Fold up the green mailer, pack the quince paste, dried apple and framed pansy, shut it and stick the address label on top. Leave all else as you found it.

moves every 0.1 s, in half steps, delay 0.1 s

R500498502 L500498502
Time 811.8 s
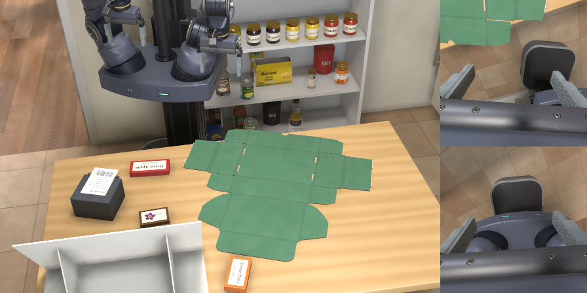C538 R410735692500600500404500527110e364671755 L488743653500600500404500527110e499675729

R499494504 L500494502
R499486504e500486500 L499484504e500486500
R500470502e500468500 L497470504e500468500
R500456502e500456500 L499456504e500456500
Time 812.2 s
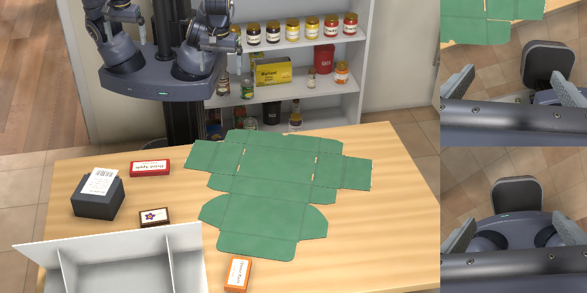C538 R410732692500600500404500527110e364670755 L488741653500600500404500527110e499674729

R497450504e500456500 L500448502e500456500
R499446504e500456502 L500444502e500456502
R500452502e500458500 L499452504e500458500
R500454502e500458500 L497454504e500458500
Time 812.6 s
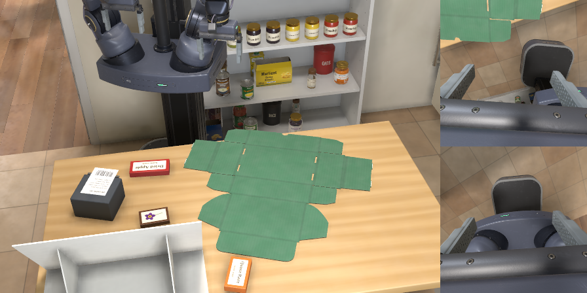C538 R410722692500600500404500527110e364660756 L488730653500600500404500527110e499664730

R498458502e500458500 L500456502e500458500
R499458504e500458500 L498458502e500458500
R499460504e500458500 L500458502e500460500
R499460504e500460500 L499458504e500460500
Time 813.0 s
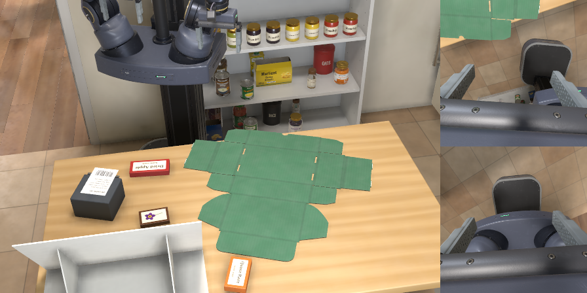C538 R410713692500600500404500527110e364651755 L488721653500600500404500527110e499655730

R500460502e500460500 L499460504e500460500
R498460502e500460500 L499460504e500460500
R498466502e500460500 L498466502e500460498
R499480504e500468500 L498480502e500468498
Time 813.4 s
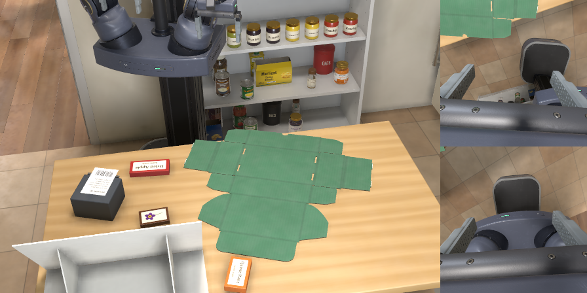C538 R410704692500600500404500527110e364643755 L488713653500600500404500527110e499646730

hold
hold
hold
hold
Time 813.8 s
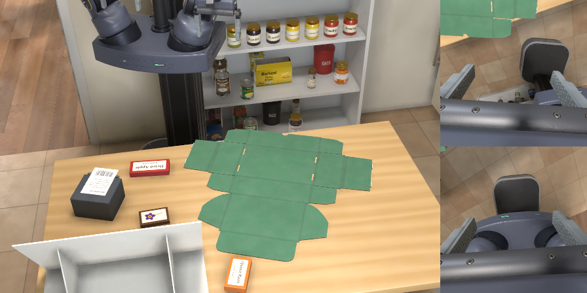C538 R410703692500600500404500527110e364639755 L488711653500600500404500527110e500642729

hold
R471518505500506500484 L472512495500506500484
R440540508500512500462 L442530484500512500462
R417554508498516500500 L419540475500518500500
R411558509498518500460 L413544474498518500460
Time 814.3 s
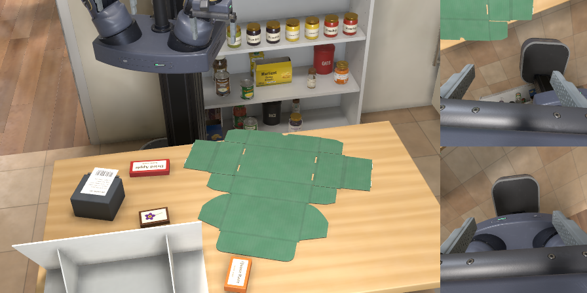C538 R404707693500600501405500531109e361639757 L483715651500600500405500531110e499643726

R409560510500520500460 L413546472498518500500
R407562510500520500460 L410546472500520500460
R409562508500518500464 L412544472500520500460
R411560511500518500460 L413546472498520502460
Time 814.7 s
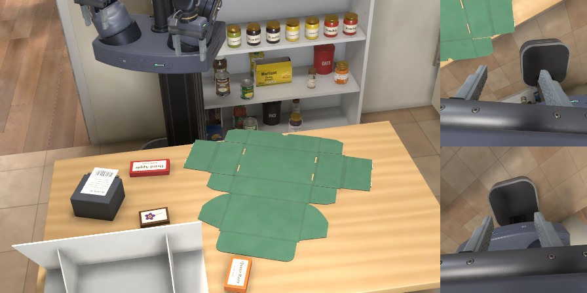C538 R384720694500600500410500544051e354640763 L464725644501600501410500544067e494645713

R417556510498518502500 L421542476498518502460
R425552509498516502477 L427538479498516502462
R435544509500514500500 L436532481500514500500
R448534507500512500500 L452526485500510500500
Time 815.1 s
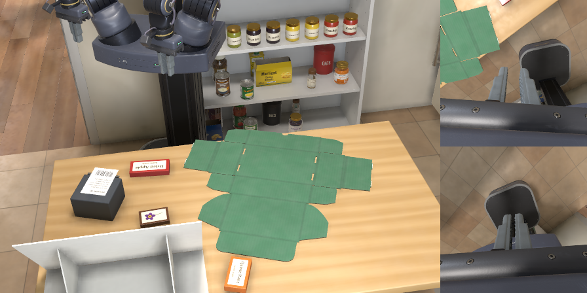C538 R366733696500600500417500556000e351641765 L446734638500600500417500556010e487649700

R471518503 L473514493
R491504503 L492502499
hold
hold
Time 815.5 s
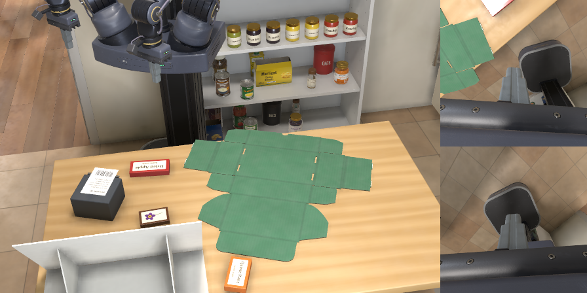C538 R359738696500600500420500560000e351641764 L439738636500600500420500560000e483651695

hold
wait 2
R502498502 L501498504
hold
hold
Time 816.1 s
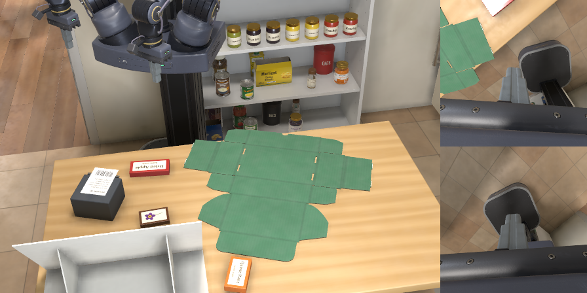C538 R359738696500600500420500560000e351641764 L439738636500600500420500560000e483651695

hold
B501502501
B504508505
R502498502 B508516510
B512525515
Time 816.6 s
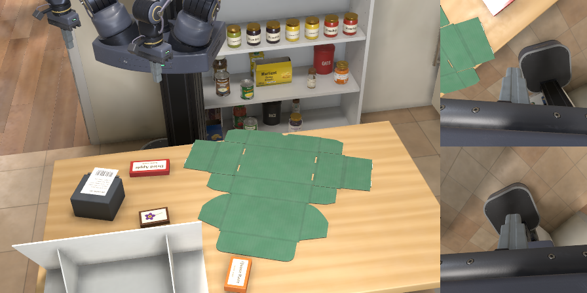C538 R360738695500600499419501559000e352641763 L441738636500600500419500559000e485651694

L506500499 B516534520
B520541525
B522547529
B524552532
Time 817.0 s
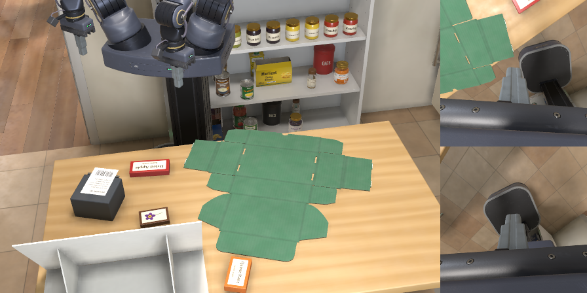C538 R376738681500600500416501555000e364641749 L460738626500600500416500554000e500651688

B527557535
B529562538
B529563539
B528562538
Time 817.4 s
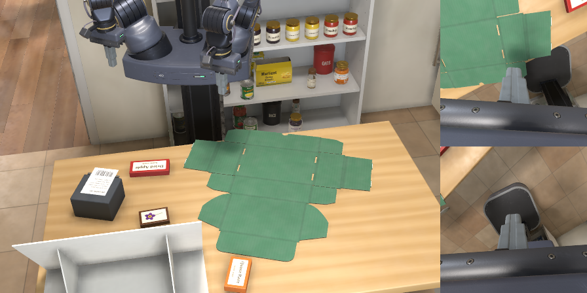C538 R406738659500600500411501546000e386641725 L495738614500600500411500545000e529651679

B528562537
B528561537
B526556534
B525552532
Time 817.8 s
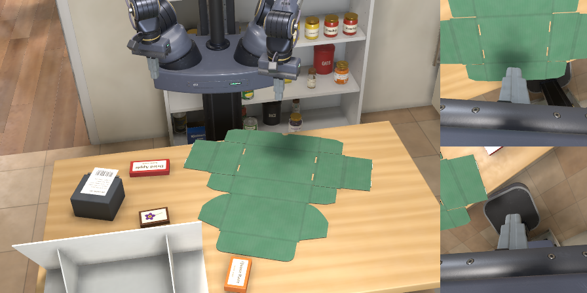C538 R442738639500600500406500535000e414641703 L536738604500600500406500535000e561651673

B522546528
B519540525
B516534521
B512524515
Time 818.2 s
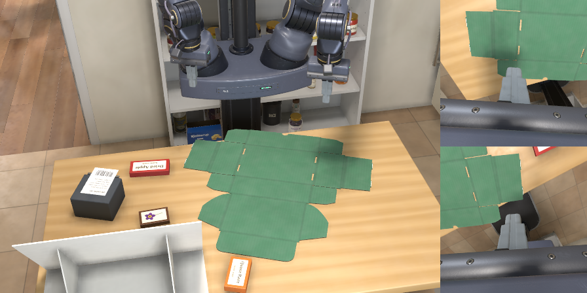C538 R471738627500600500404500527000e437641687 L567738599500600500404500527000e586651670

B508516510
hold
hold
hold
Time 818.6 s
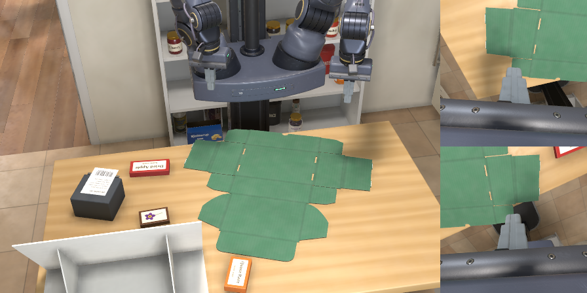C538 R482738622500600500403500524000e446641682 L579738598500600500403500524000e596651670

hold
hold
hold
hold
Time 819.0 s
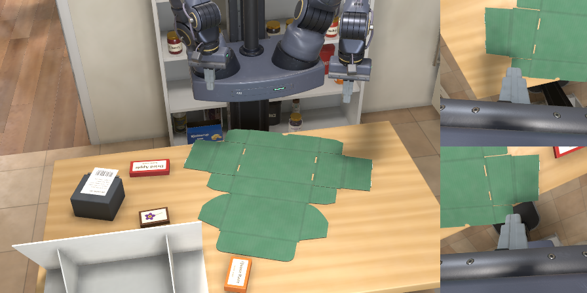C538 R481738622500600500403500524000e446641682 L578738598500600500403500524000e596651670

hold
R494530487 L499530486
R489564470 L498564467
R485586457 L498588453
